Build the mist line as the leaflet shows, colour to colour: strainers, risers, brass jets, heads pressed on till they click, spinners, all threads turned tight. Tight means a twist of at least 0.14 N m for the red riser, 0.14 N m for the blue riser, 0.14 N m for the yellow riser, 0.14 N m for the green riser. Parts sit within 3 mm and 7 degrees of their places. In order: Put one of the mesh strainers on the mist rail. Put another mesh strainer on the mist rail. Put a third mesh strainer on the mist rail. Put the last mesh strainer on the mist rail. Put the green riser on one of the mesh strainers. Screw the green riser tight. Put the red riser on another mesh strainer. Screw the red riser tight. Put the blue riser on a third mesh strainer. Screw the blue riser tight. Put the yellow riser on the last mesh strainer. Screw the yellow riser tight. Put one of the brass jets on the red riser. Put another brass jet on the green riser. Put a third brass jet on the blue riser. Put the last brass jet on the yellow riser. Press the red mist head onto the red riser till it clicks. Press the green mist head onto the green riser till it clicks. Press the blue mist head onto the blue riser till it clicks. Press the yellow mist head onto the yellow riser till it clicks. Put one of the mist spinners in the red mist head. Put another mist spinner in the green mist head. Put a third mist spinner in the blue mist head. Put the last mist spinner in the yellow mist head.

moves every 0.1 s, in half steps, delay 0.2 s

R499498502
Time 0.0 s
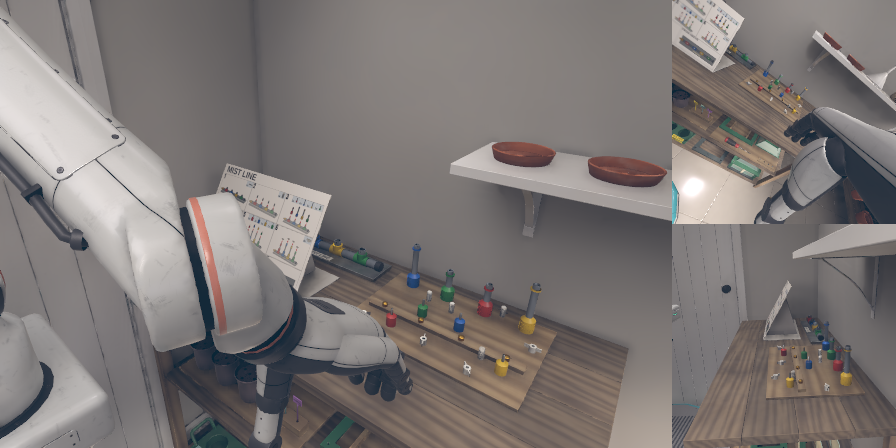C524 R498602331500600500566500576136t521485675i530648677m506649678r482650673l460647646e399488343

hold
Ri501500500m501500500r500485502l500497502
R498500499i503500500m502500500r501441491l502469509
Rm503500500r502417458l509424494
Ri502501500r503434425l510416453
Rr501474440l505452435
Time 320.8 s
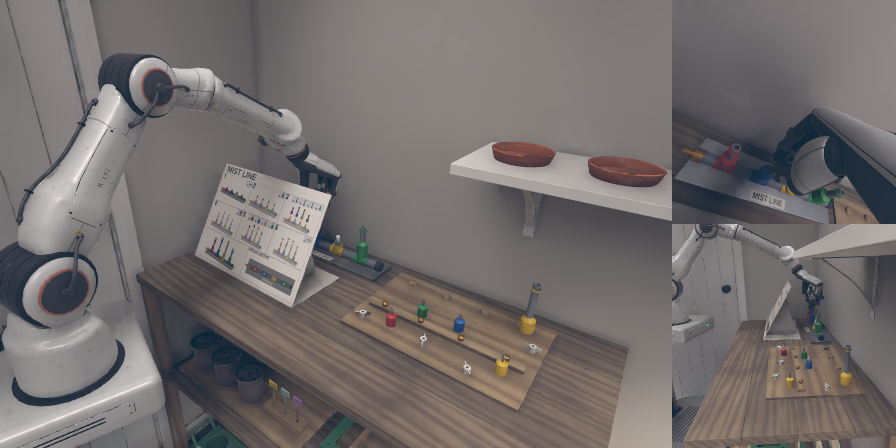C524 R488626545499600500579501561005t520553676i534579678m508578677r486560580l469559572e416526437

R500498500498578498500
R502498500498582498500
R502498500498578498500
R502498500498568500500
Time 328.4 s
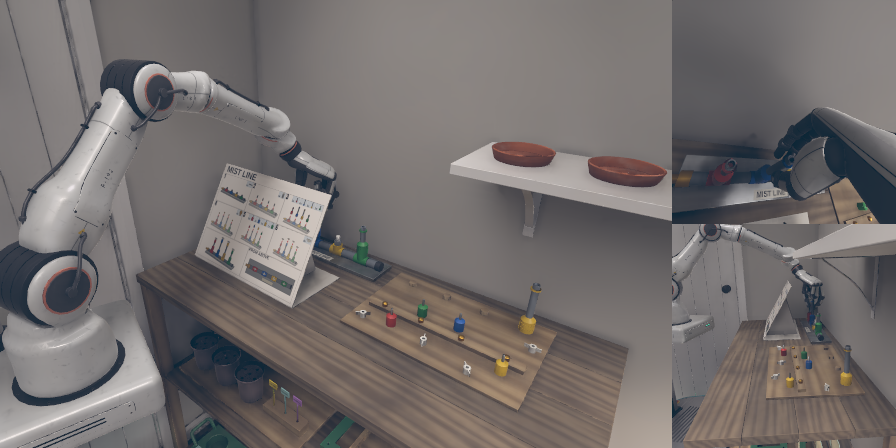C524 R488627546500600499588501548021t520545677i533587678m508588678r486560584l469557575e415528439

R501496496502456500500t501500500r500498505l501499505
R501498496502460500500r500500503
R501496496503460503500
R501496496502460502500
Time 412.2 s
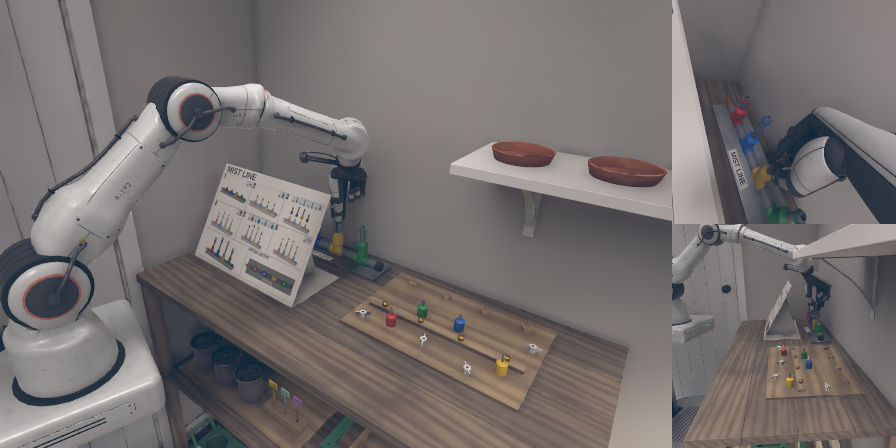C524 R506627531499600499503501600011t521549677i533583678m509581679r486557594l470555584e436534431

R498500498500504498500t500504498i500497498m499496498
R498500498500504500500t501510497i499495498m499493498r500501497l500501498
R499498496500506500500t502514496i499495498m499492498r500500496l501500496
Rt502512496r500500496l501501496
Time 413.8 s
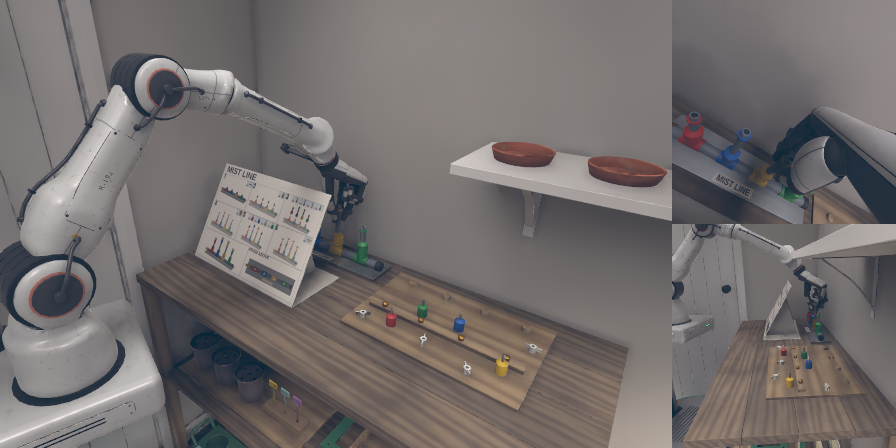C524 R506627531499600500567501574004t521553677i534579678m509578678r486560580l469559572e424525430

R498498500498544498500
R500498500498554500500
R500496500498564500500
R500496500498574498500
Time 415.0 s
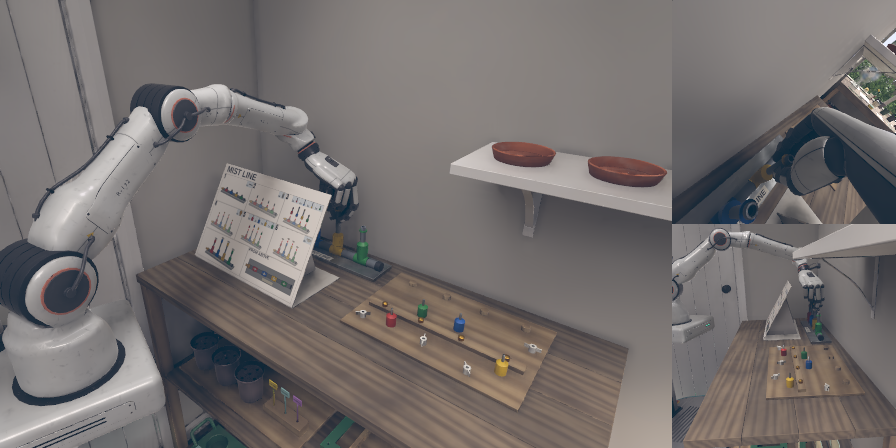C524 R506627532500600501595500469004t520552676i533578678m508578678r486561580l469559572e422540448

R501496496500498500500t503512496i499494498m500494498
R501496496500492500500t501505499i500498499m500498499
R501496496500468500500t500499500i500501500m500501500
R501496496500442500500
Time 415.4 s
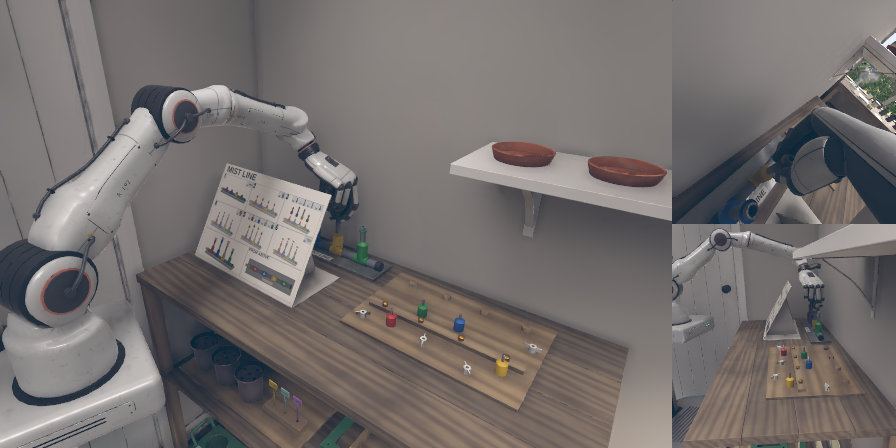C524 R506627532500600500595500470005t521552676i534578678m509578678r486561580l469559572e422539448

R501496496502424500500t499499500i499502500m500502500
R499496496502418500500t499499500i500502500m500503500
R497496495502424500500t499496499i500506500m500507500r500499501l500499501
R499498496504436501500t500493499i500507500m500508500r500496504l501498505
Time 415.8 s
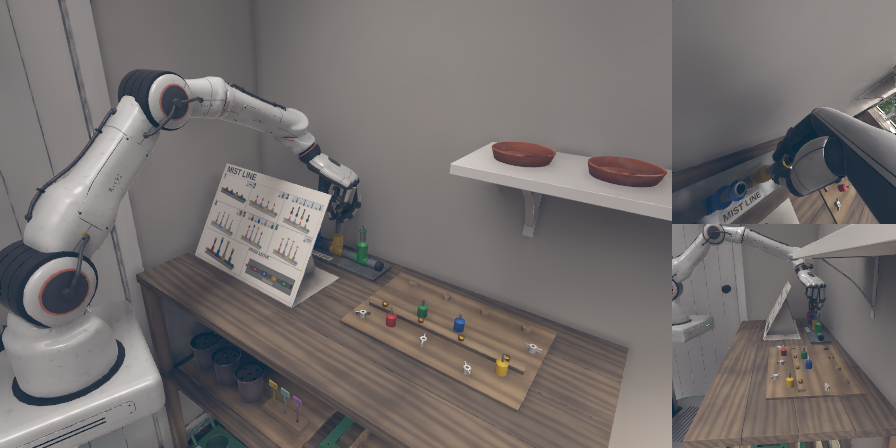C524 R506627532500600499599500516010t521549677i533580678m508580678r486561580l469559572e420529437

R499498496504444501500t500496500r500496506l500498504
R501498496504450501500t501499500r500498508l501498508
R501496496504458501500l500499505
R501496496502462500500r500500503l500500504
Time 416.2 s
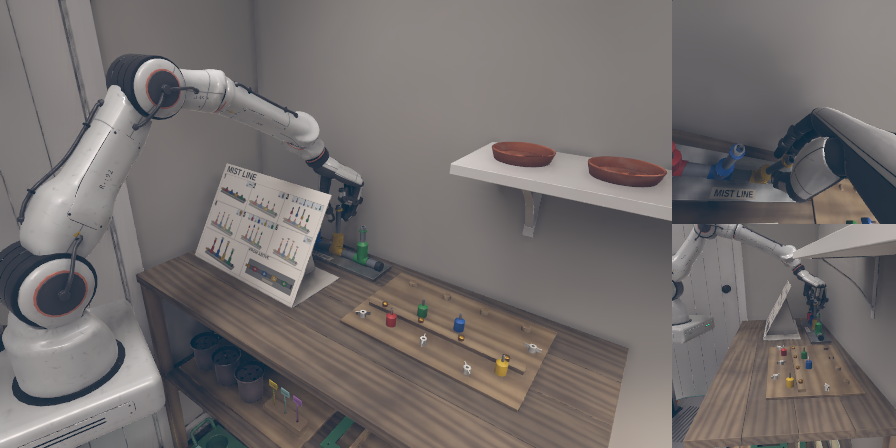C524 R506627531500600499580501560023t520544676i533588678m508588678r486557585l469557577e422525431

R498496498502464500500r500500503l501500502
R498498498502464502500r500500503l501500502
R499500496502462502500r500500503l501500502
R501500496503460503500r500500502
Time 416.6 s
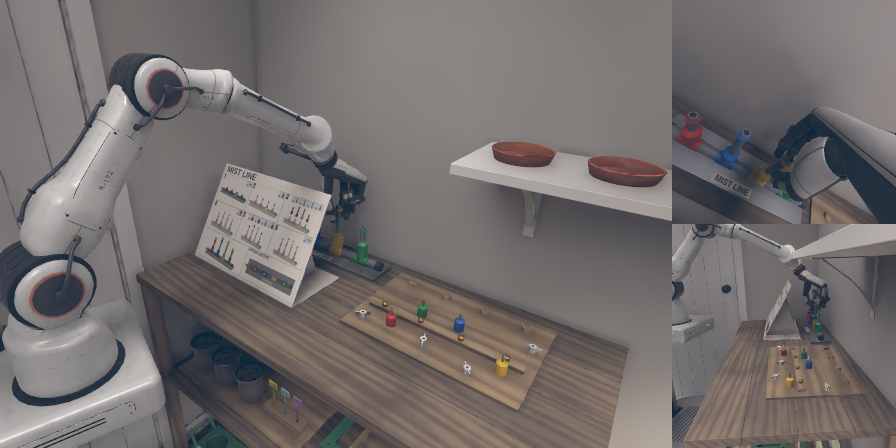C524 R506626531501600499560500580022t521545676i533588678m508588678r486557591l469556582e425526429

R500498498502456502500r500500502l500499501
R498498498502452502500
R498498500502446502500
R498498498502446502500
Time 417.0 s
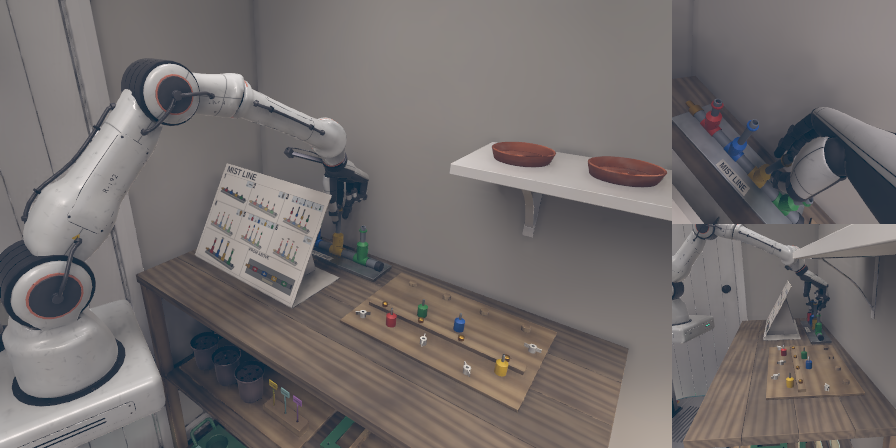C524 R506626531501600499532501595022t521545676i533588678m508588678r486557594l469556584e431529430

R498498498502462502500
R498500498502484502500
hold
hold
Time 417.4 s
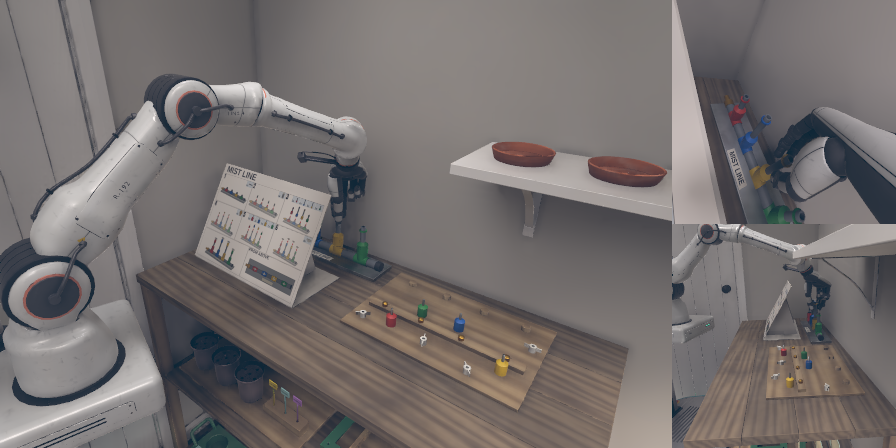C524 R506626531501600499499501600022t521545676i533588678m508588678r486557594l469555584e436534431

R498496498502502502500i500499500m500499500
R498496498500504502500t500504501i500495500m500495500
R498498498500504500500
R498498500500504500500t500505500i500495500m500495500
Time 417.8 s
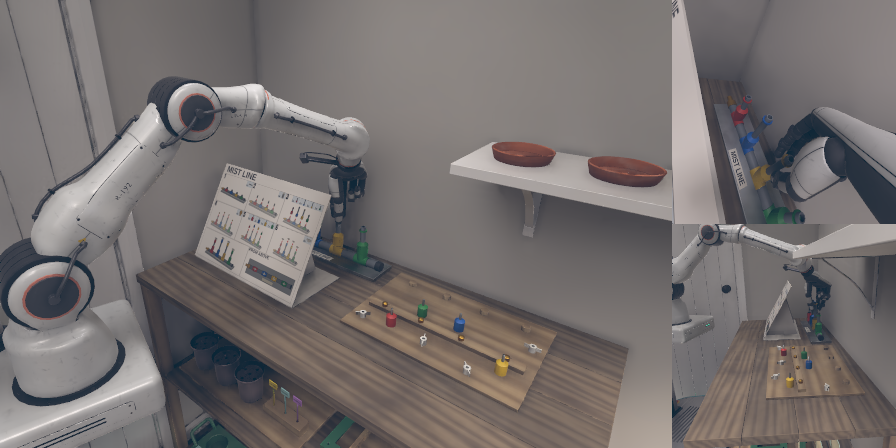C524 R506627531500600500500500600021t521545676i533587678m508587678r486557594l469555584e437535431

R498498498500506500500t500506500i500495500m500495500
Rt500506500i500495500m500495500
R498498498500504500500t500500499i500494500m500495500
R498498498500504500500t500504498i500498499m500498499r500500499l501500500
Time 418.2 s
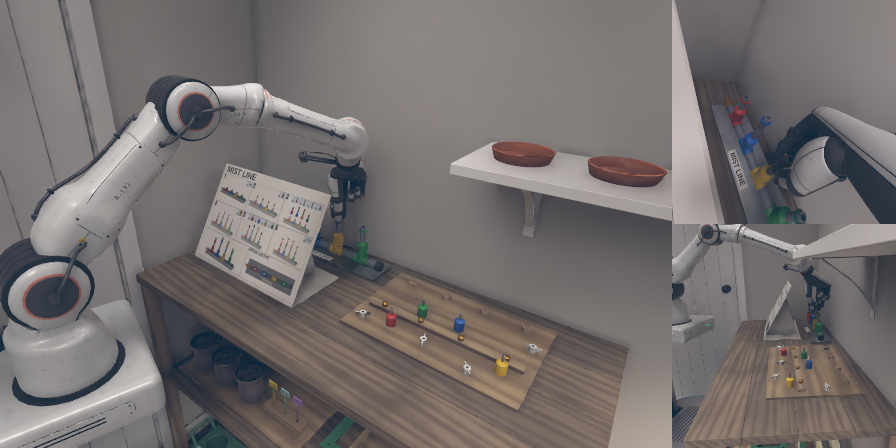C524 R506627531500600500504500600009t521551677i534581678m508581678r486557594l469555584e436534431

R498500498500504500500t501511496i499497498m500496497r500501497l501501498
R499498496500506500500t502517495i498495497m500494496r500500496l501501496
Rt502514496i499495498r500500496
R500496498500508498500r500500496l501501496
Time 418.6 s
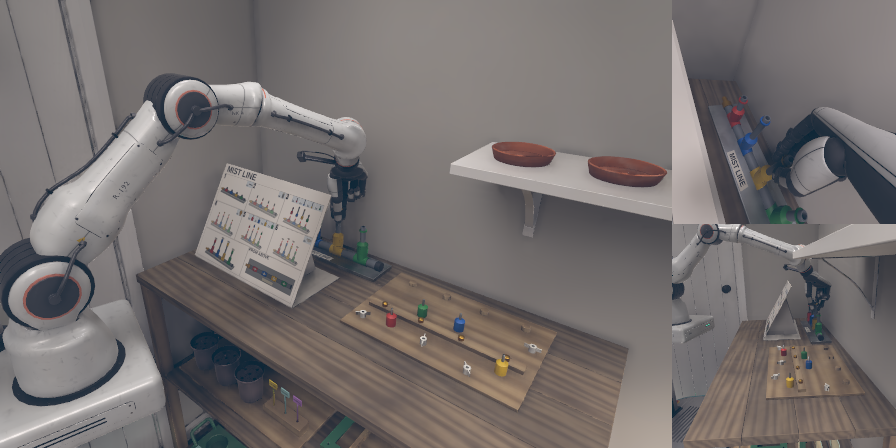C524 R506627531499600499507501600006t521552676i534579678m509579678r486558592l470556583e435533431

R500496500502526500500r500500496l501501497
R498496500502542500500r500501496l500501497
R498498500500548498500t502515496i498494498r500501496l500501497
R498498500498548498500m499493497r499501496l500501497
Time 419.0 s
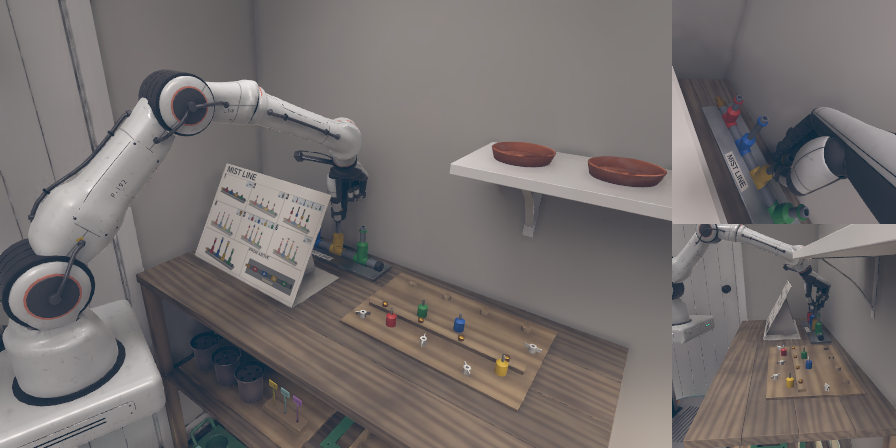C524 R506627531499600500521500598005t521553676i534578678m509579678r486557587l470557578e432530430

R498496500500544498500r499501496l500501497
R498498500500538498500m500493497r499501497l500501497
R500498500498536498500
R500498500498536500500r500502498
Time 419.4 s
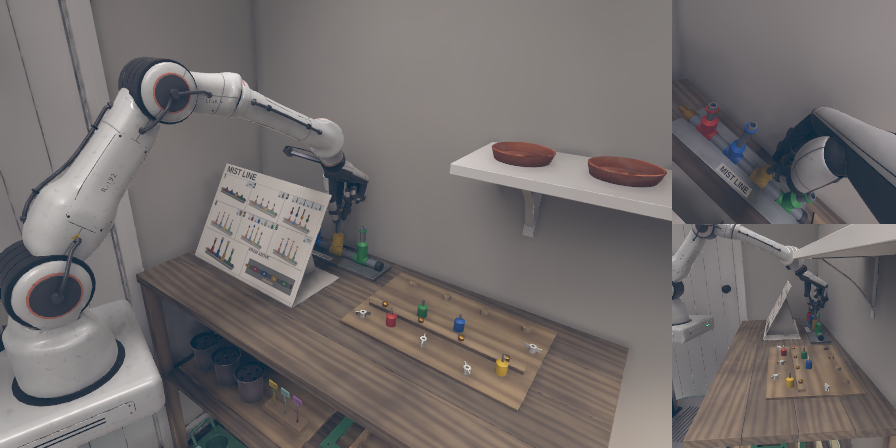C524 R506627531499600500550500587005t521553677i533578678m508579678r486558582l470559575e427526429

R500498500498536500500
R498498500498536498500
R498498500498540498500
R500498500498544498500
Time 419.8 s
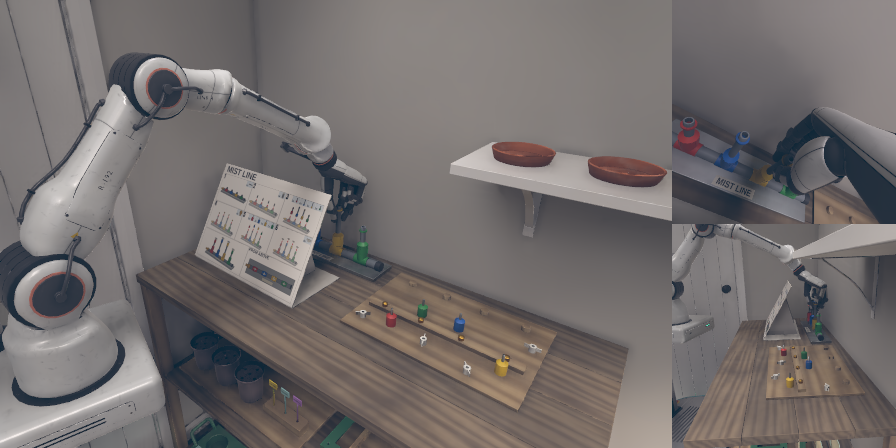C524 R506627531499600500574501567005t521553677i533578678m509580678r486560580l469559572e423525431

R500498500498552498500
R500498500498564498500
R500498500498574498500
R502498498498580500500t504514495r499501499
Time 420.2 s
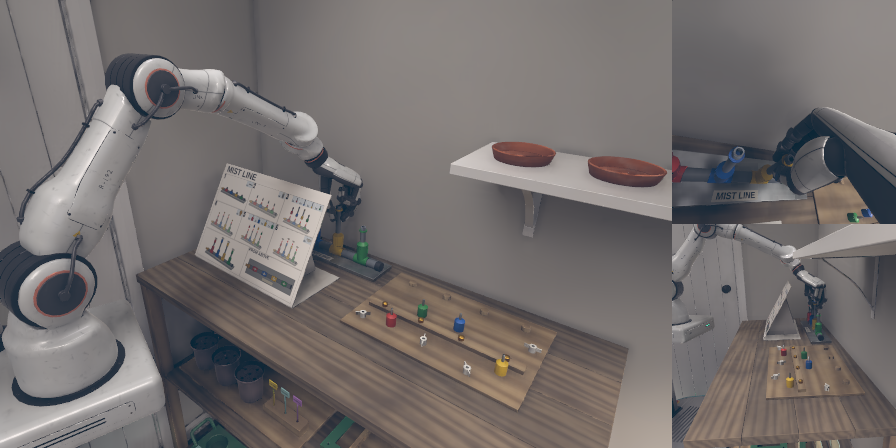C524 R505627532499600501593500536005t520553677i533578678m509580678r486560580l469559572e420527436

R502498498498576500500
R500498498498564500500
R500498498498540500500
hold
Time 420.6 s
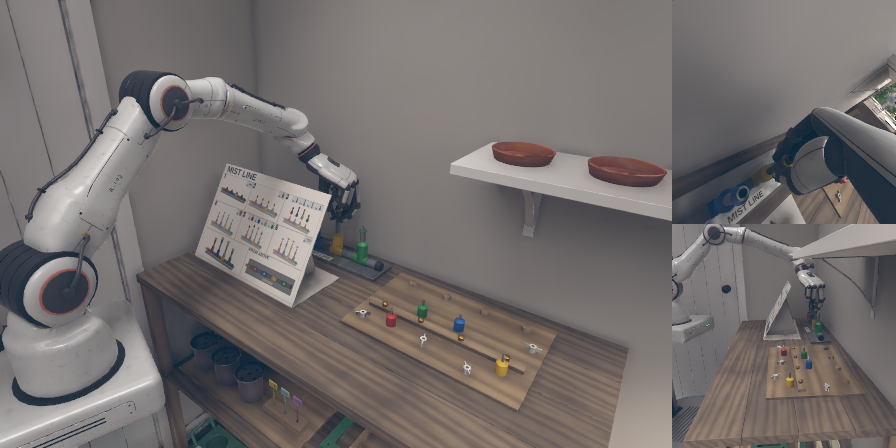C524 R506627532500600501598500480005t521553676i533578678m509580678r485561579l469559572e421537447

R500498498498502500500
hold
Rt503511496i499495498m499494497
R501498496500498500500t501504499i500498499m500498499
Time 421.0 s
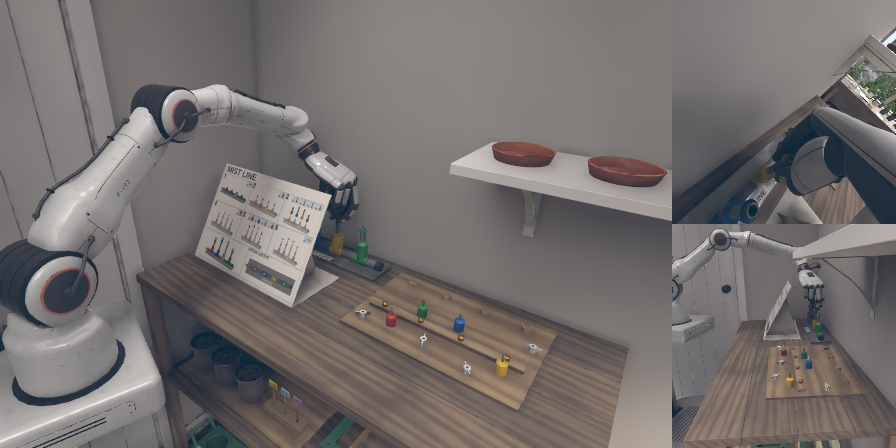C524 R506627532500600501595500468005t521553676i533578678m509580678r485561579l469559572e422540449

R501498496500494500500t500499500i500501500m500501500l500500501
R501496496500470500500t500499500i500502500l500500501
R501496496500444500500t500499500i500502500m500502500l501500500
R499496496500426500500t500499500i500503500m500503500l501500500
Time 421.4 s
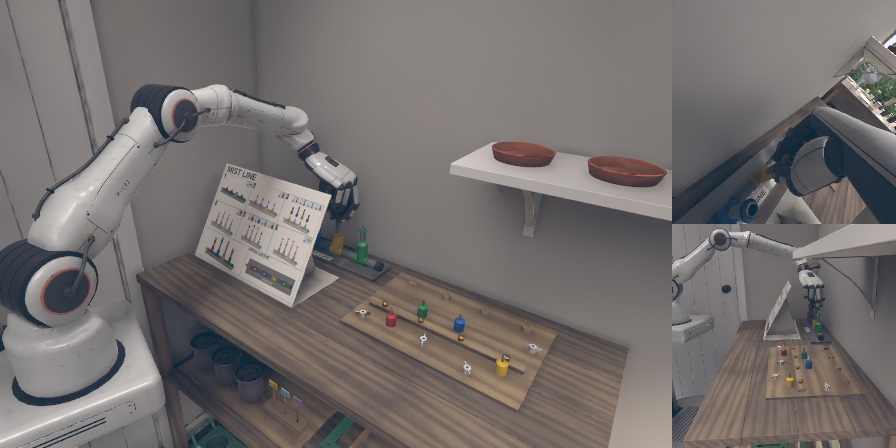C524 R506627532500600500596500471007t521552676i534579678m509580678r485561579l469559573e422539448

R499498496502418500500t500496499i500506500m500506500r500499501l501499501
R499496496504422501500t500493500i500507500m500506500r500498506l501498505
R499496496504432501500t500496500r500498505l500499505
R499496496504444501500r500498509l502496505
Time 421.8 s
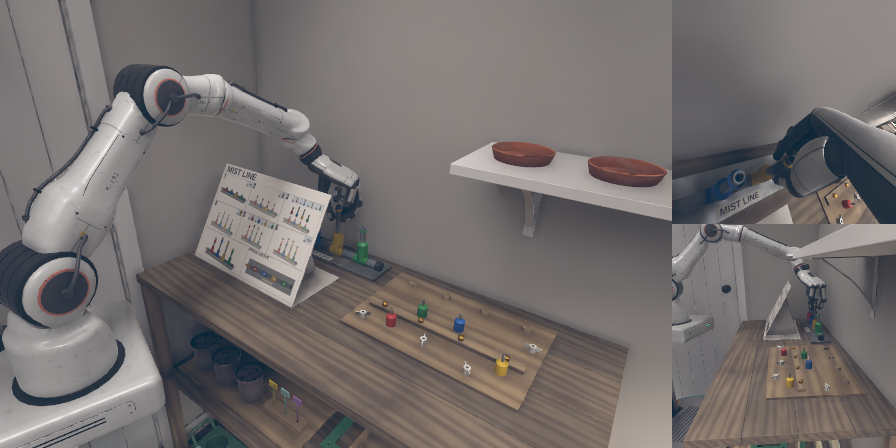C524 R506627532500600499596501529016t521548676i534584677m509585678r485560580l469559573e421527435

R499496496504450501500l502497505
R501496496504456501500r500499507
R501496496502462500500r500500503l501500502
R501496496502464500500r500500503l500501502
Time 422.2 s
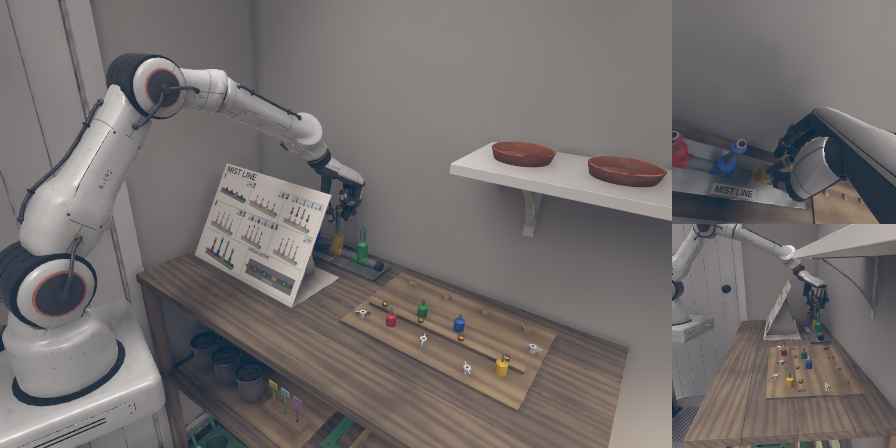C524 R506627532500600499578501562022t521545676i534588678m509588678r486557589l470555580e422525431

R500498498502464500500
R500498498502462502500l500501502
R498498498503460503500
R500498498503456503500
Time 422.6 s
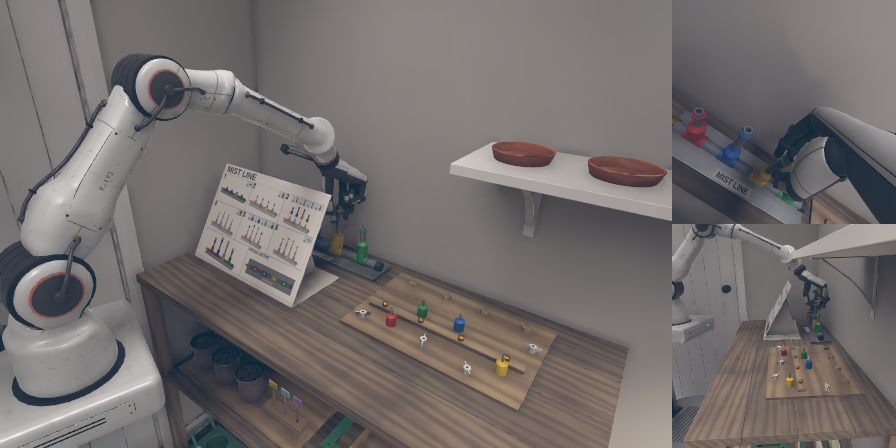C524 R506627531501600499557500582022t521545676i534588678m509588678r486557594l470555583e425526429

R498498498502452502500
R500498498502448502500
R500498498502446502500
R498498498502460502500
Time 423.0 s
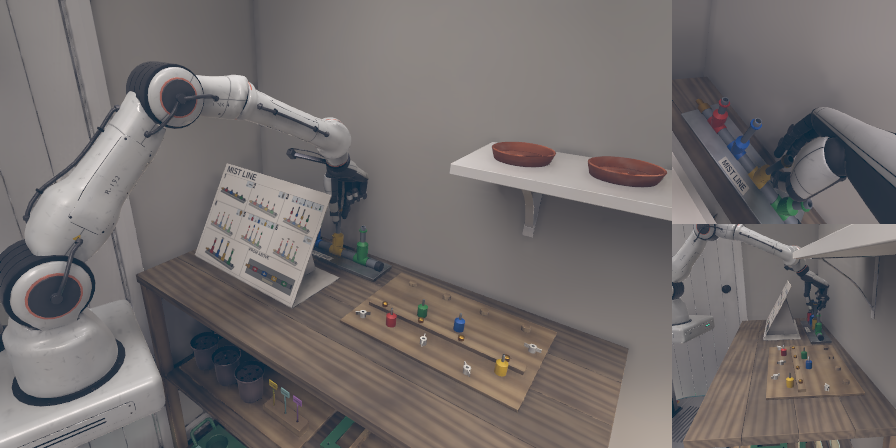C524 R506627531500600499522501597022t521545676i534588678m509588678r486557594l469556584e433531430

R498498498502482502500
hold
hold
R498498498500502502500t500502500i500498500m500497500
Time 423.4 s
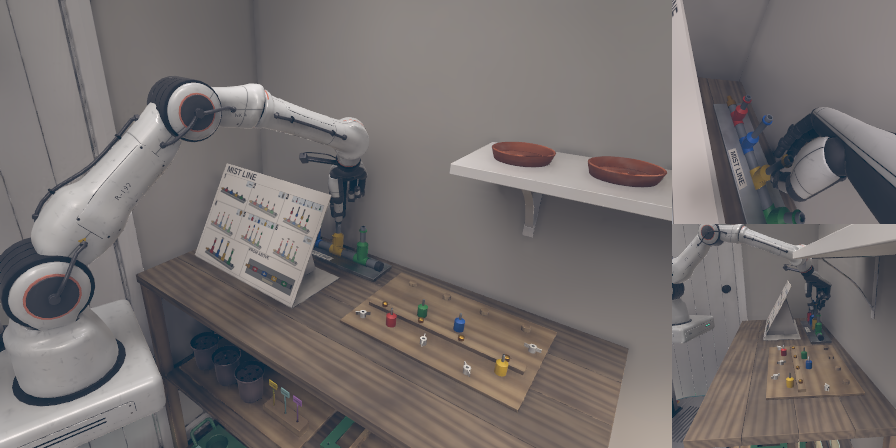C524 R506627531500600500499500600022t521545676i534588678m509588678r486557594l469556584e437535432

R498498498500504500500t500504500i500496500m500495500
R498498498500504500500
R498496498500504500500t500504500i500496500m500495500
R498496498500506500500t500503500i500496500m500495500
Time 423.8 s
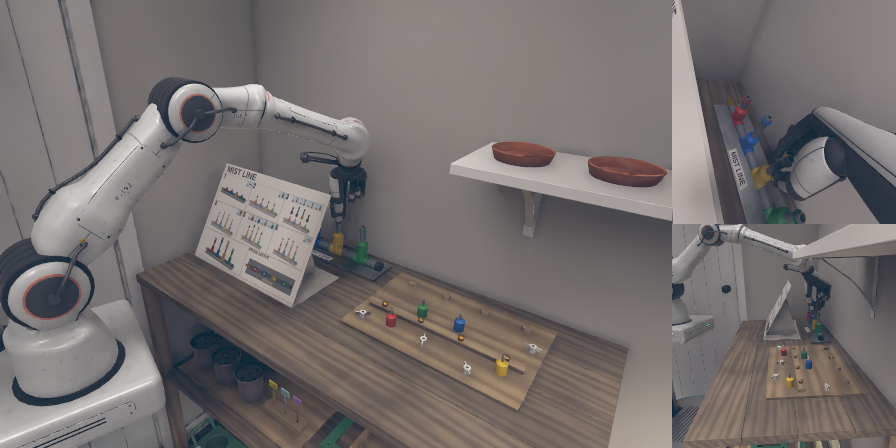C524 R506627531500600500501500600018t521547676i534586678m509585678r486557594l469556584e437535431

R498498498t500503500i500496500m500495500
R498498498500504500500t500504500i500496500m500499500
R498500498500506500500t500499500i500496500m500501499
Ri500496500
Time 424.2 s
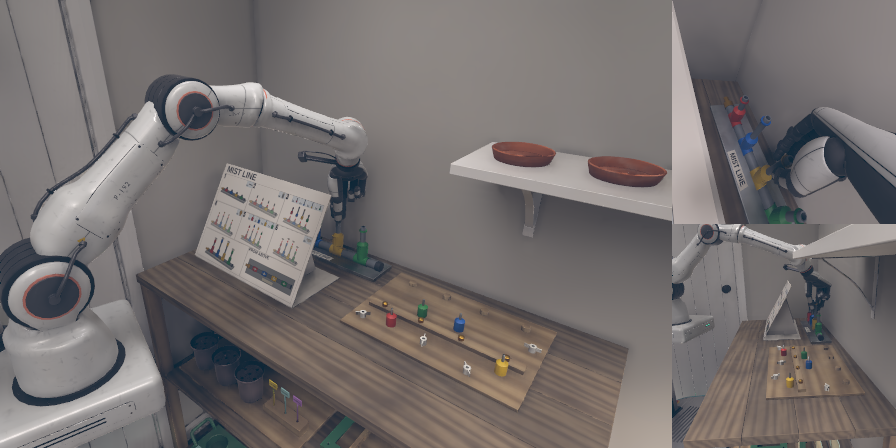C524 R506627531499600500504500600009t521550677i534580678m509580678r486557594l469556584e436534431

R498498498500504500500t500504499i499500500m500497499
R500498498500504500500t501510498i499498499m500494499r500500497l501500498
R500498498502508500500t501512497i499496498m500494498r500500496l501501496
R498498498502526500500r500500496
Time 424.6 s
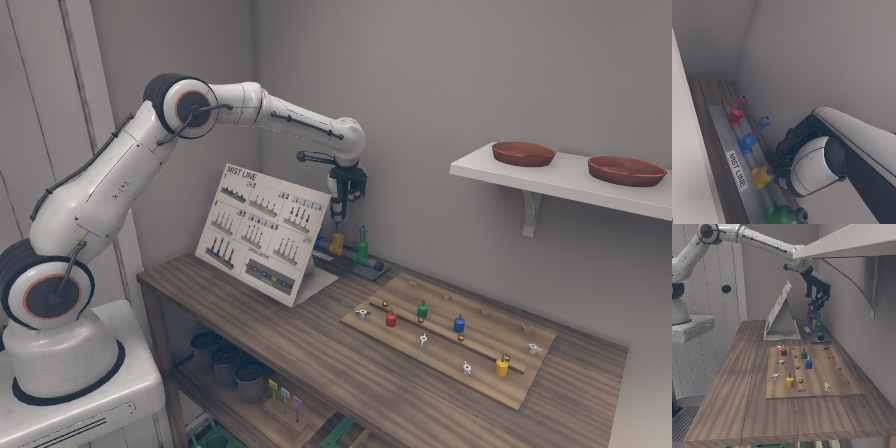C524 R506627531499600499508501600008t521550677i534578678m509580678r486557594l469556584e435533431

R498498498500544498500t501512496m499494497r500500496l501501496
R498498498498548498500i499496498r500500496l501501497
R498498498498546498500t501513496i498495498m499493497r500501496l501501497
R498498500500542498500t502514496i498494498m500492497r500501496l500501497
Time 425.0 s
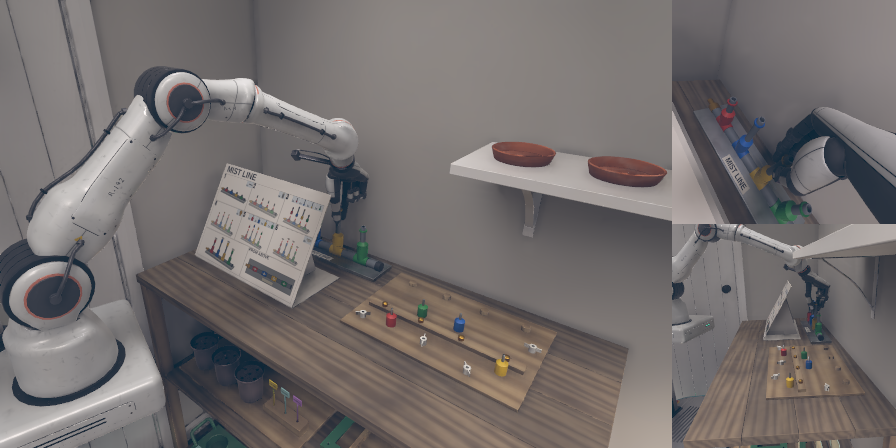C524 R506627531499600500531500595005t521552676i534578678m509579678r486557588l470557579e430528429

R498498500500540498500r500501496l500501497
R498498498498536500500r500501496l500501497
R498498498498534500500r500501496l500501497
R498498498498536498500
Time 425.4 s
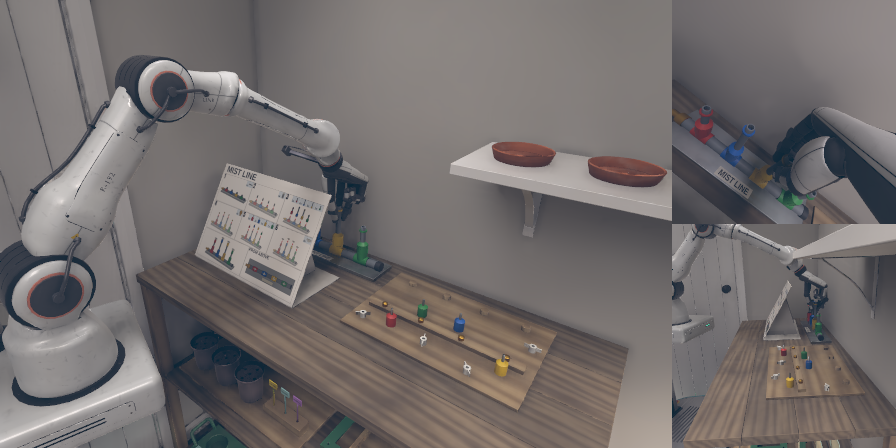C524 R506627531499600501556500583005t521552676i533578678m509579678r486558584l470558576e426526429

R498498498498538498500t501514496r499502498
R498498500498540500500
R498500500498544500500
R500500498498552498500
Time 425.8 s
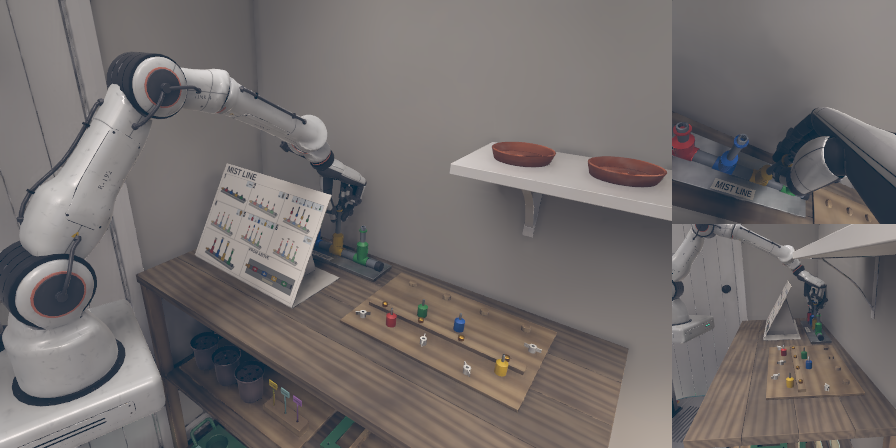C524 R506627531499600501577500564005t521553676i533578678m509579678r486559580l469559573e423525430

R500498498498562498500
R500498500498574500500
R500498498498580500500
R500498498497578497500
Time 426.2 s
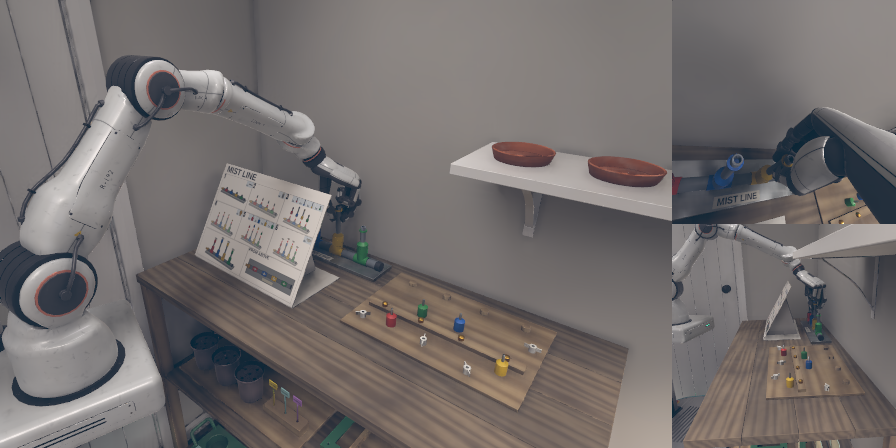C524 R506627532499600501597500523005t521553676i533578678m509579678r485560580l469559573e420529438

R500498498496566499500
R500498498498540500500
hold
hold
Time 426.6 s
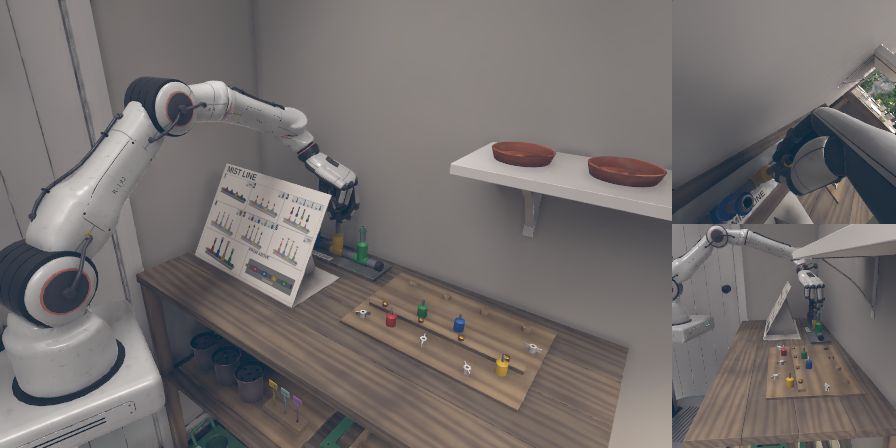C524 R506627532500600501597500475005t521552677i533578678m509579678r485560580l469559573e421538447

hold
hold
Ri499495498m499492496r500501499
R501498496
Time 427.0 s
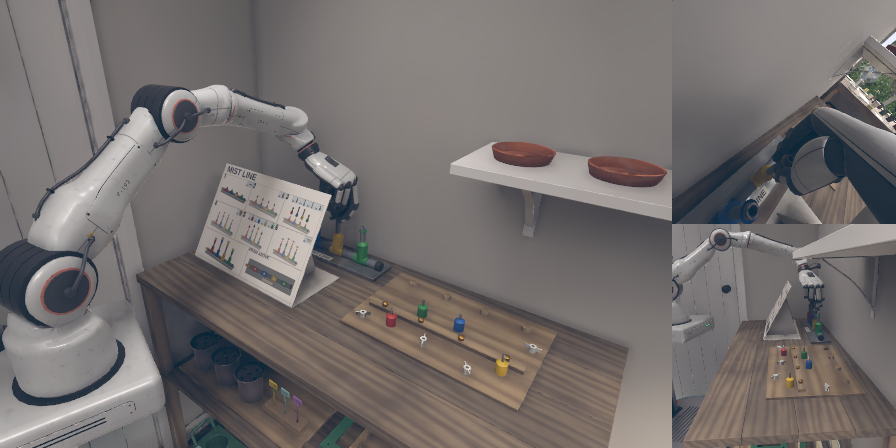C524 R506627532501600500595499469005t521552677i533578677m508579678r486561579l469559572e422540449

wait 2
Rt501508498i499497499m500495498
R501498496500492500500t500501500i500499500m500499500
R501498496500468500500t500499500i500501500m500501500
R501498494500442500500t500499500i500502500m500502500
R499498494500424500500t500499500i500503500m500503500
R499498496502416500500t499499499i500503500m500503500
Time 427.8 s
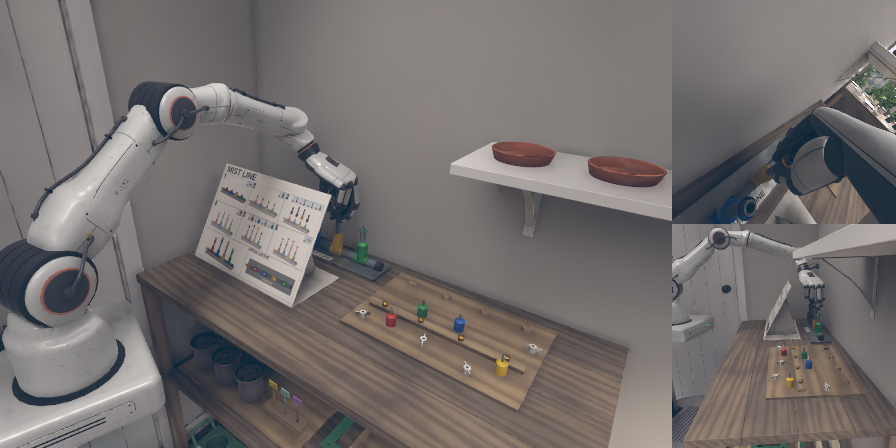C524 R506627532500600500599500485008t521550677i534579678m508579678r486561579l469559572e421534444

R499496496504422501500t499494499i500507500m500507500r500499502l500499502
R499496496504434501500r500497509l500499505
R499496496504444501500t500497500i500505500m501504500r500499507l500498504
R499496496504452501500r500499504l501498507
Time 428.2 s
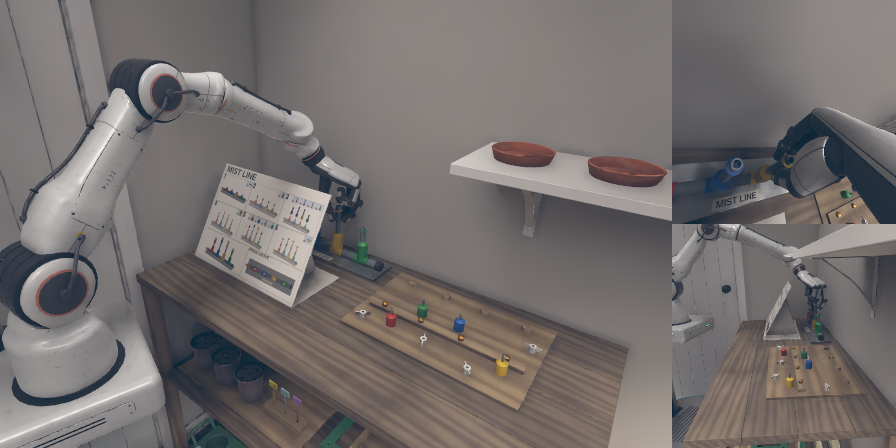C524 R506627531500600499591501542018t521546676i534585678m508586678r486560581l469559574e421526433

R500494498504458501500r500500503l501499504
R500494498502460500500l500501504
R500496498502462500500r500500503l500500502
R501498496502464500500r500500503l501500502
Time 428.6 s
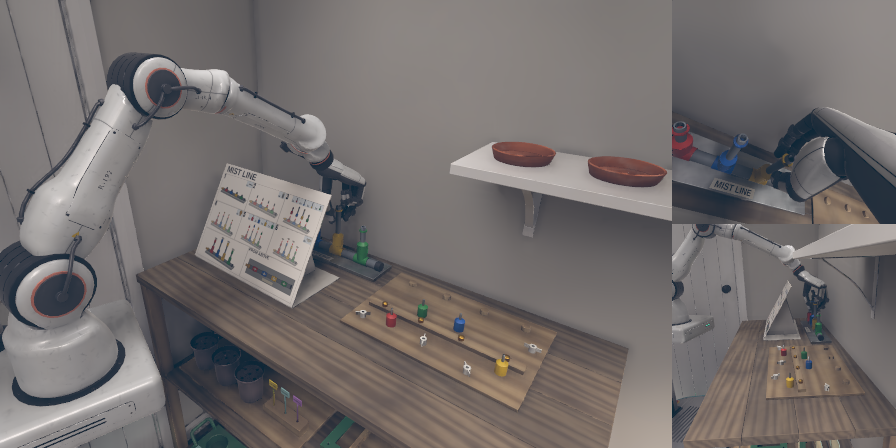C524 R506627531500600499570501571022t521544676i534588678m509588678r486558589l469557581e424525430

R498498498502462502500r500500503
R498496498503460503500l501499501
R500498498503456503500r500499502l500499501
R500498498502452502500
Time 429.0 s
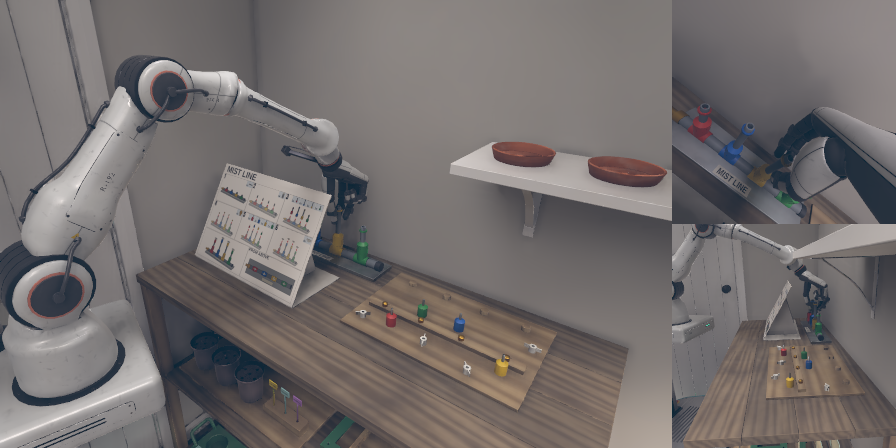C524 R506627531500600499547501588022t521544676i534588678m509588678r486558592l470557583e428527429

R498496500502448502500
R498496498502446502500l501500501
R498498498502460502500
hold
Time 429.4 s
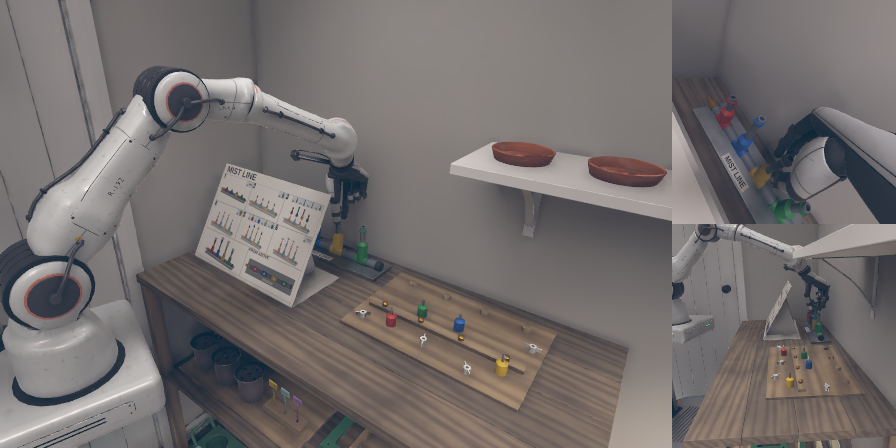C524 R506627531500600499517501599022t521544676i534588678m509588678r486557594l469556584e433531430

hold
hold
hold
hold
